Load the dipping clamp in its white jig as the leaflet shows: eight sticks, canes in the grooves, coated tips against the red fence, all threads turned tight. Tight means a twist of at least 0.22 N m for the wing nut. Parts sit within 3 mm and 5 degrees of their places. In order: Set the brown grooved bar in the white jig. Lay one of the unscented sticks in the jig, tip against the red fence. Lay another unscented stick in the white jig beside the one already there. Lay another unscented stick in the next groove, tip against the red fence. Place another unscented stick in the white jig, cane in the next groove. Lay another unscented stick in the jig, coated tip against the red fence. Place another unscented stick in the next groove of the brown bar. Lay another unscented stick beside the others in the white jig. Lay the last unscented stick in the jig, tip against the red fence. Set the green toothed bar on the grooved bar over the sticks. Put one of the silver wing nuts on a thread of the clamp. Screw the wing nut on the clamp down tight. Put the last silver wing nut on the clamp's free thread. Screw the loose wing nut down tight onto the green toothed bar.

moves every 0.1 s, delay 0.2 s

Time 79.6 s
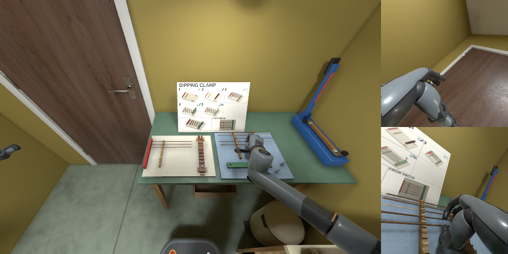C546 R576651360499591541547464581003t517533607i525560608m506544575r487540566e609602238 L379563295509490599597525493096t517513622i529394623m506393625r482393621e429584161 E500546

R500505500
R500509501499500500500
R500510502
R500508502
R500506501
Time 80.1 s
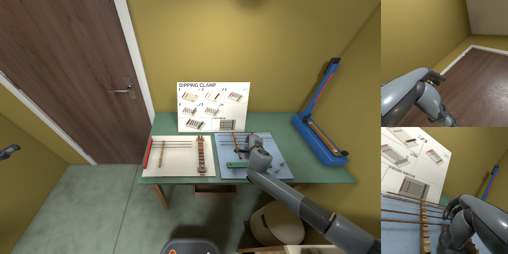C546 R576653360499591540547465581003t517533607i525560608m506544575r487540566e609603239 L379563295509490599597525493096t517513622i529394623m506393625r482393621e429584161 E500546

hold
hold
hold
hold
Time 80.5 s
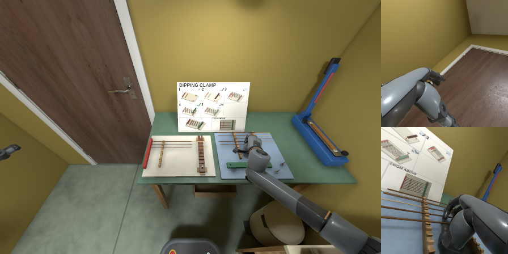C546 R576655361499592540547465581003t517533607i525560608m506544575r487540566e607604240 L379563295509490599597525493096t517513622i529394623m506393625r482393621e429584161 E500546

hold
R501501498
hold
R501501498
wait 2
Rt500505500i499496500
hold
Ri499496500
R500501498t500503500i499496500
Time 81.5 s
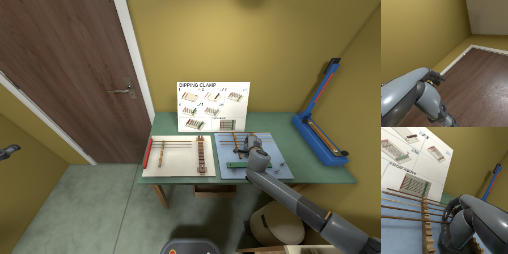C546 R576655361499592540547465581000t517535607i525558609m506544575r487540566e608604239 L379563295509490599597525493096t517513622i529394623m506393625r482393621e429584161 E500546

Rt500503500i499496500
Ri499496500
R500498498t500499500i500500501
R500493497t501501499i500499499m500500499
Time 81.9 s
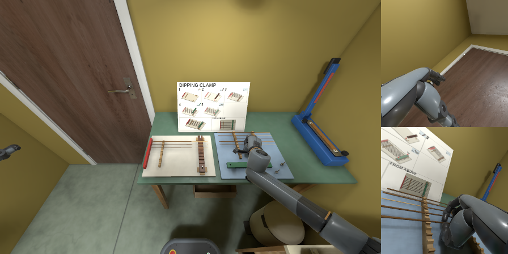C546 R576655361499592540547465581000t517539607i525554609m506544575r487540566e607604239 L379563295509490599597525493096t517513622i529394623m506393625r482393621e429584161 E500546

R500484496t501502498i500497497m500500497r500500497
R499475493t501503499i500497498e504493510
R487475490502500500500t500502500m500500497r500500497e500497510 Le506532518
R470482488505500500500i500498500m500500497r500500497e490509510 Le506533518
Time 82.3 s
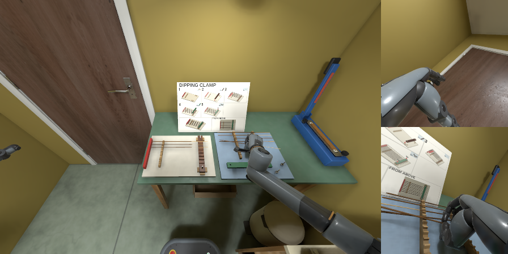C546 R576650360499592540547465581000t517539607i524553608m506544573r487540565e609603239 L379563295509490599597525493096t517513622i529394623m506393625r482393621e429584161 E500546

R457492487507500501500i500498499m500500497r500501498e480519511 Le506533519
R452497487507500501500e474522512 Le506532518
R451499488507500500500t501502499i500497498r500501499e472522513 Le506532518
R451499488508500500500e471521515 Le506532518
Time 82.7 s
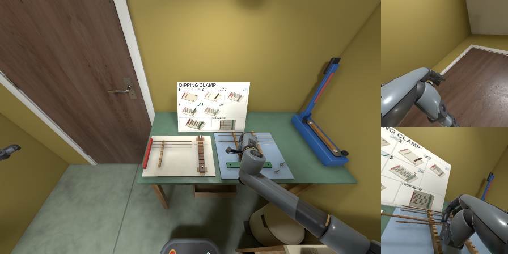C546 R562643356498588547547459578000t517540607i524553609m506544569r487541561e607604238 L379563295509490599597525493096t517513622i529394623m506393625r482393621e429584161 E500546

R450499487508499501500e470519515 Le506532518
R451500488508499501500e469518515 Le506532518
R450500488508500501500e467517516 Le506532518
R451500488508500501500e467515517
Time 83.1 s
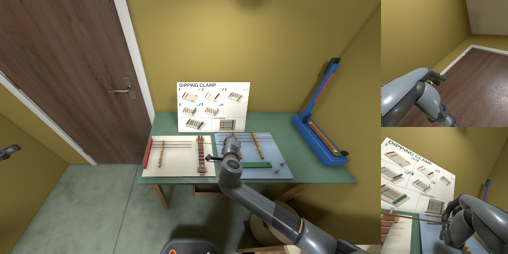C546 R541642351498582557547451573000t517540607i524553609m506544569r487542561e597613239 L379563295509490599597525493096t517513622i529394623m506393625r482393621e429584161 E500546

R450499488508499500500e466512517
R451499487507499500500e465511517 Le505531518
R451499487507500501500e464509518 Le506532518
R451499488507500501500
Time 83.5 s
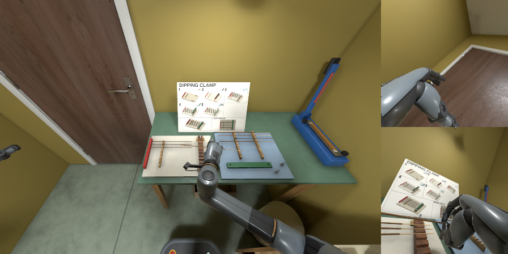C546 R519641347497575566547443567000t517540607i524553609m506544569r487542561e584619242 L379563295509490599597525493096t517513622i529394623m506393625r482393621e430584161 E500546

R451499489507499501500
R453500489507499501500
R459500489507499501500
R470500491505499500500
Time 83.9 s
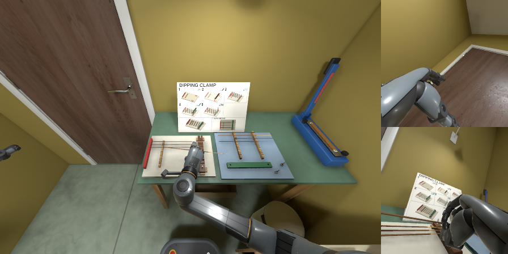C546 R498640342496567574548437560000t517540607i524553609m506544569r487542561e569623246 L379563295509490599597525493096t517513622i529394623m506393625r482393621e430584161 E500546

R481500494503500500500
R492500497
R498501499
R500501499
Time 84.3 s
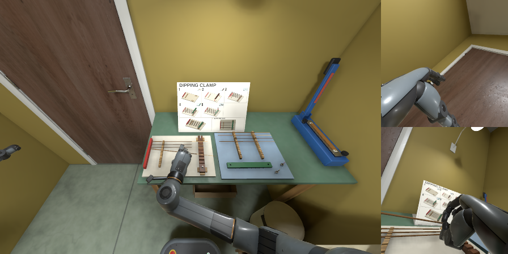C546 R486639339496562578549433556000t517540607i524553609m506544569r487542561e559623248 L379563295509490599597525493096t517513622i529394623m506393625r482393621e430584161 E500546

R500500499500499500500
hold
hold
R500502501497499500500
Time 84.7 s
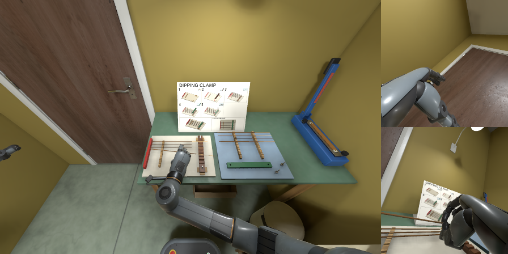C546 R486639339495562578548433556000t517540607i524553609m506544569r487542561e558623248 L379563295509490599597525493096t517513622i529394623m506393625r482393621e430584161 E500546

R499504503493499500500
R498505505489498499500
R497505507487497499500e493497510
R497505508486497500500e492497512 Le506532518
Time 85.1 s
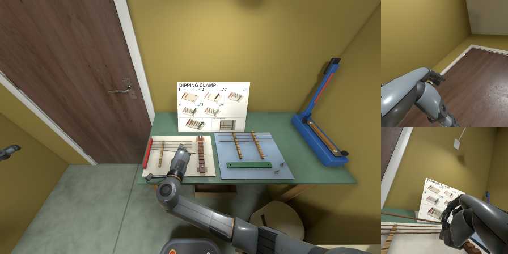C546 R486641340494568573547437562000t517540607i524553609m506544569r487542561e558623248 L379563295509490599597525493096t517513622i529394623m506393625r482393621e429584161 E500546

R498506509486497500500
R498506509486497499500
R498506508486498499500
R497506508486497499500e489494520
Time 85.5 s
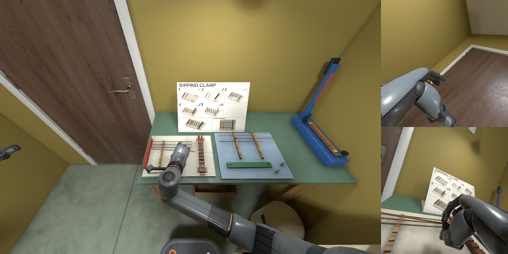C546 R484644344492581557544451576000t517540607i524553609m506544569r487542561e556623249 L379563295509490599597525493096t517513622i529394623m506393625r482393621e429584161 E500546

R497507508487497499500e494491526
R497511510490498499500e492491524 Le506532518
R498516511493499500500m500500499e490492519
R498517509496499500500
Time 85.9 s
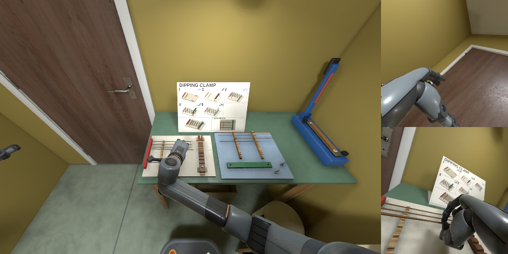C546 R483647348492591540540466585000t517540607i524553609m506544569r487542561e553622254 L379563295509490599597525493096t517513622i529394623m506393625r482393621e430584161 E500546

R498516506
R497513502m500500501
R498510499
R498506498
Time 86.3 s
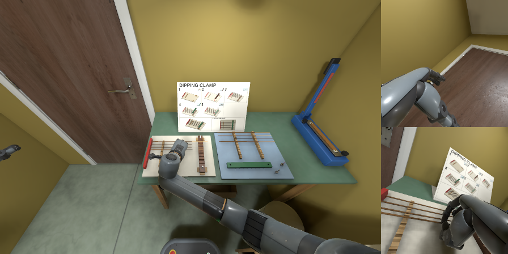C546 R482654352492593535539471587000t517540607i524553609m506544568r487542561e551620258 L379563295509490599597525493096t517513622i529394623m506393625r482393621e430584161 E500546

hold
R499501499
R500501499
hold
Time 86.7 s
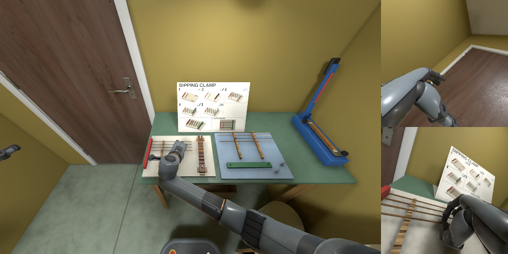C546 R481656352491593535539471587000t517540607i524553609m506544569r487542561e550620258 L379563295509490599597525493096t517513622i529394623m506393625r482393621e429584161 E500546

hold
Rt500501500i500499499
Rt499500500i500499500
Rt500499500i500501500
Rt500498500i500502500
Rt500497500i500503500
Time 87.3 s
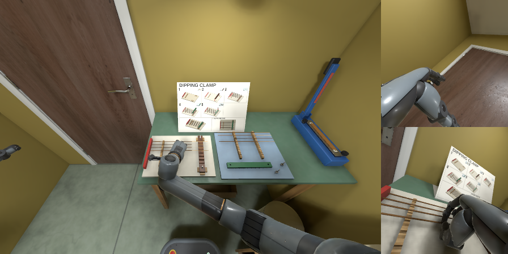C546 R480656352491593535539471587000t517540607i524553609m506544569r487542561e550620258 L379563295509490599597525493096t517513622i529394623m506393625r482393621e429584161 E500546

Rt500496500i500503500
Rt500496500i500505500m500500502r500499502
Rm500500504r500499504
Rt500498500m500500505r500499505
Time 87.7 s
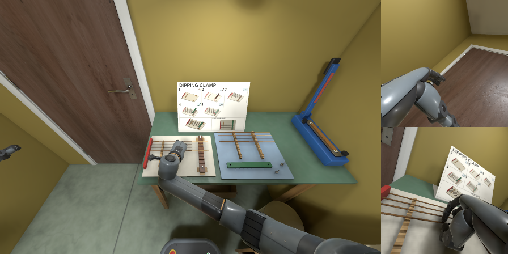C546 R481656352491593535539471587000t517537607i525556609m506544569r487542561e550620258 L379563295509490599597525493096t517513622i529394623m506393625r482393621e429584161 E500546

hold
Rm500500502r500500502
R500499498
R500497497r500500501
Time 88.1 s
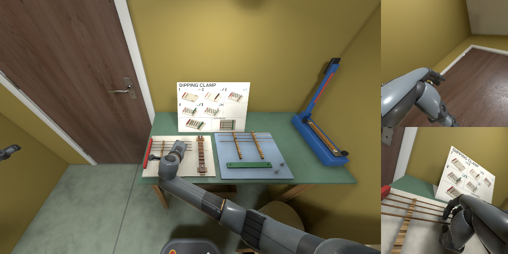C546 R481656352491593535539471587001t517534607i525559609m506544574r487540565e550620258 L379563295509490599597525493096t517513622i529394623m506393625r482393621e429584161 E500546

R501496497
R502492496
R502484493
R508477494502501500500e507497510
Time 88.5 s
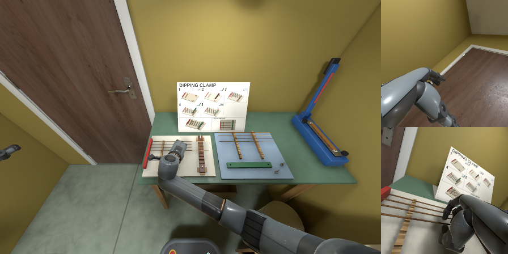C546 R481655351491593535539471587002t517533607i525559609m506544574r487540567e550620257 L379563295509490599597525493096t517513622i529394623m506393625r482393621e430584161 E500546

R518473497506502499500e519495516
R531477501509503499500e527495511
R543486503512504499500e531498499 Le506531518
R551493504513505499500e531501490
